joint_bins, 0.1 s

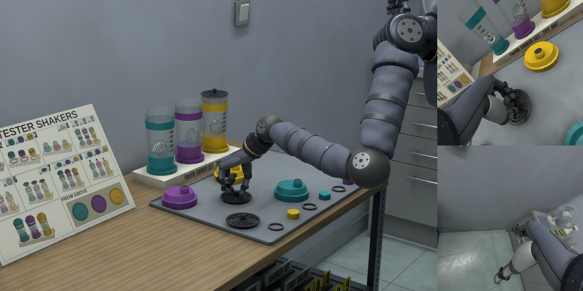R joints 100 19 -71 88 -116 98 -117, 589 -31 449, 0 0 -100, 100 0 0, 96, tips 15 -12 123, 21 106 124, 4 106 125, -13 107 122, -28 104 102. L joints -35 21 44 114 23 -63 26, 261 579 32, 0 0 -100, -65 -76 0, 18, tips 15 -29 124, 24 -63 125, 6 -63 125, -10 -40 66, -22 -39 60. Torso joints 780. Base. Camera -1439 1007 738, 93 -21 -31, -22 -98 0

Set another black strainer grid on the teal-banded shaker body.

128 128 128 128 128 128 128 255 128 128 128 128 128 128 128 128 128 128 128 128 128 128 128 128 128 128 128 128 128 128 30 128 127 128 128 129 128 128 129 128 128 128 128 128 128 128 128 128 128 128
